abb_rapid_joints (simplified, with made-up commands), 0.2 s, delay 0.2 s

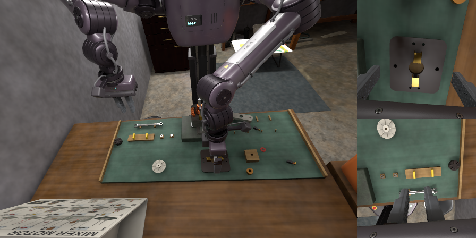R joints 131 50 -132 109 -74 21 -39, 465 -274 229, 0 0 -100, 2 -100 0, 22. L joints 92 3 -118 63 -66 14 64, 555 22 62, 0 0 -100, 100 2 0, 110. Torso joints 750. Base. Camera 879 -22 623, -66 -13 -74, -6 99 -13
T_ROB_R: MoveAbsJ [131.2,49.6,-131.8,108.7,-74.0,21.1,-38.9], v10, fine, tool0;
T_ROB_R: g_MoveTo 22.3;
T_ROB_L: MoveAbsJ [92.4,3.1,-117.7,63.1,-66.0,14.0,63.9], v10, fine, tool0;
T_ROB_L: g_MoveTo 109.9;
Set_torso [749.5];
Set_base [0.0,0.0,0.0];

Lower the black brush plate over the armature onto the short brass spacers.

T_ROB_R: MoveAbsJ [131.2,49.6,-131.8,108.6,-74.0,21.1,-38.9], v10, fine, tool0;
T_ROB_L: MoveAbsJ [90.3,2.2,-118.3,61.1,-64.9,13.3,63.7], v80, fine, tool0;
Set_base [-0.2,0.0,0.0];
